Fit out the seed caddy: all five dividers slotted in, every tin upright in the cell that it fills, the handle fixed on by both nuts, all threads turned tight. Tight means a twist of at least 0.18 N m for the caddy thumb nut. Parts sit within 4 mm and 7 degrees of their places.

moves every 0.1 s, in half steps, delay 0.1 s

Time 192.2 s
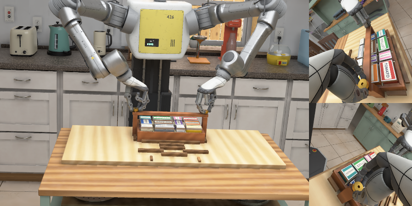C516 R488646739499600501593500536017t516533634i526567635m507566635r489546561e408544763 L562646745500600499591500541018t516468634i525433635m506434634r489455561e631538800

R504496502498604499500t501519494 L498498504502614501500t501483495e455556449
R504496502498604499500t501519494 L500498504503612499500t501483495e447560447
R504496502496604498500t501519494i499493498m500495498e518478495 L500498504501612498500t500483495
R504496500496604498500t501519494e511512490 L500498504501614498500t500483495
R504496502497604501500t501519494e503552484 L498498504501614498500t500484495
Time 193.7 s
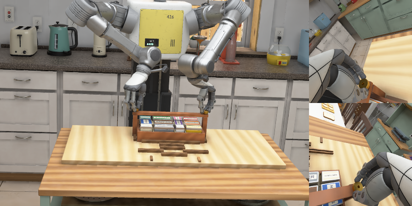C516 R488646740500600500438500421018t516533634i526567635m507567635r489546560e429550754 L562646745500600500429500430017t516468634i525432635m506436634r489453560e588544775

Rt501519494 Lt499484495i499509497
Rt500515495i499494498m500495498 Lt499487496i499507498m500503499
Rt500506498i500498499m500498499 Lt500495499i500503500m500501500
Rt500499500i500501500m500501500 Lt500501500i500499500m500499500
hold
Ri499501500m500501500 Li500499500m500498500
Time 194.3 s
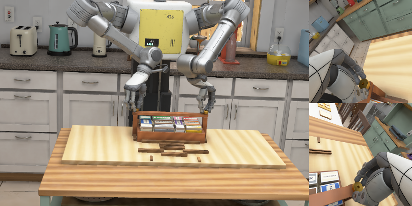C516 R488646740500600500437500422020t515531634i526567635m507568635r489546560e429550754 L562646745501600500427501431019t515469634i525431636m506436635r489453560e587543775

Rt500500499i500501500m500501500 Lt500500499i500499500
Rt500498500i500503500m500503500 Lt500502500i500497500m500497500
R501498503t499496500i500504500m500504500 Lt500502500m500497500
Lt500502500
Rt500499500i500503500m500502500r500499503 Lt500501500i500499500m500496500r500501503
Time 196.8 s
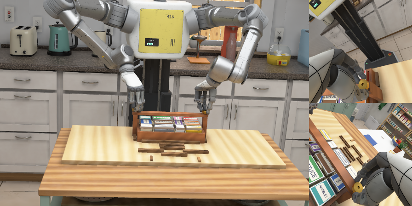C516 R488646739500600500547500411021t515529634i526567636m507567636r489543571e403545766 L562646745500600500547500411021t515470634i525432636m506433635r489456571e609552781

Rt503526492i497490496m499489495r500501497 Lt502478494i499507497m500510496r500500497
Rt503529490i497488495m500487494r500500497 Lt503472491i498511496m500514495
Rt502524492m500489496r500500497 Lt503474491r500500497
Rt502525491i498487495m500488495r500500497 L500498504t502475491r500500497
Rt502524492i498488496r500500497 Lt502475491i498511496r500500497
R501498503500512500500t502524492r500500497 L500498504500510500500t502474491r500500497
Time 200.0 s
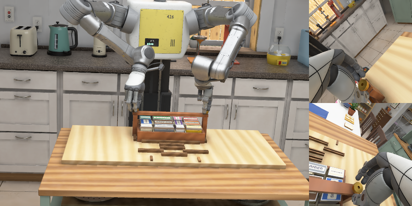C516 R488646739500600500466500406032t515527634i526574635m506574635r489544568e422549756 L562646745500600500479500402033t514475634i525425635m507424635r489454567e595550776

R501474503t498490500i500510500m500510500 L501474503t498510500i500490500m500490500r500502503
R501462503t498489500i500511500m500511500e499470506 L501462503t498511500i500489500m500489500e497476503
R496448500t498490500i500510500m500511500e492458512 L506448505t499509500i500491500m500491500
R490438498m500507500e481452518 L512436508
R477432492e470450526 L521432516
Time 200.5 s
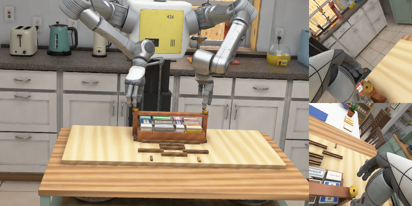C516 R488638739500600500466500406058t513514634i526588635m507588635r489544571e420542758 L562638745500600500479500402060t512487634i525411635m507411635r489457571e596544777

R469430486 L532430521
R463434481 L539436525
R463442481 L540444523
R471458487 L531460519
R482474492 L521474512
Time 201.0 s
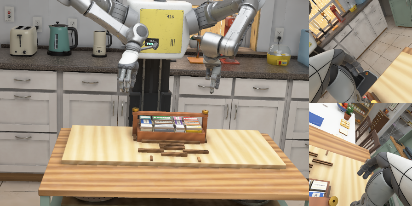C516 R480622735500600500466500406064t512511634i526591635m507591635r489544571e409530767 L570622749500600500479500402064t512489634i525409635m507409635r489457571e605531784

R491488496 L510488507
hold
R501498503
hold
hold
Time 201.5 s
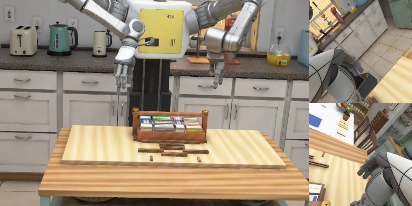C516 R477619733500600500466500406064t512511634i526591635m507591635r489544571e406529769 L573618751500600500479500402064t512489634i525409635m507409635r489457571e607529786

hold
hold
hold
hold
hold
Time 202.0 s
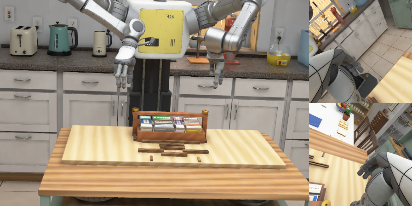C516 R477618733500600500466500406064t512511634i526591635m507591635r489544571e406529769 L573618751500600500479500402064t512489634i525409635m507409635r489457571e607529786

R501498503
hold
hold
hold
hold
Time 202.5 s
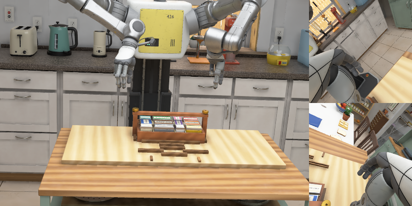C516 R477618733500600500466500406064t512511634i526591635m507591635r489544571e406529769 L573618751500600500479500402064t512489634i525409635m507409635r489457571e607529786

done
